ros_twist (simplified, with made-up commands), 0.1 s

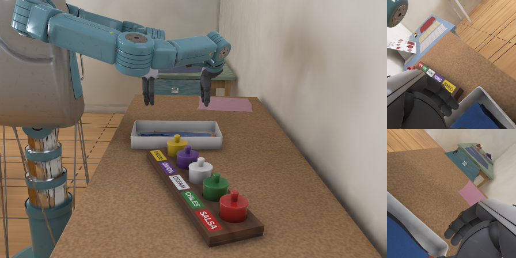R 564 -155 142, 0 0 -100, 17 99 0, 30, tips 15 24 125, 21 70 125, 4 69 126. L 372 -128 143, 0 0 -100, 14 99 0, 30, tips 15 -25 124, 21 -70 125, 4 -69 125. Base. Camera 240 -1355 458, 22 92 -32, 97 -22 3

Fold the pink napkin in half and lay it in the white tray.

right_twist: {linear: {x: 0.000, y: 0.000, z: 0.000}, angular: {x: 0.00, y: 0.00, z: 0.00}}
right_gripper: {position: 0.030}
right_thumb: {thumb_x: 0.000, thumb_y: 0.000, thumb_z: 0.000}
right_index: {index_x: 0.000, index_y: 0.000, index_z: 0.000}
right_middle: {middle_x: 0.000, middle_y: 0.000, middle_z: 0.000}
left_twist: {linear: {x: 0.000, y: 0.000, z: 0.000}, angular: {x: 0.00, y: 0.00, z: 0.00}}
left_gripper: {position: 0.030}
left_thumb: {thumb_x: 0.000, thumb_y: 0.000, thumb_z: 0.000}
left_index: {index_x: 0.000, index_y: 0.000, index_z: 0.000}
left_middle: {middle_x: 0.000, middle_y: 0.000, middle_z: 0.000}
cmd_vel: {linear: {x: 0.005, y: 0.016}, angular: {z: 0.00}}
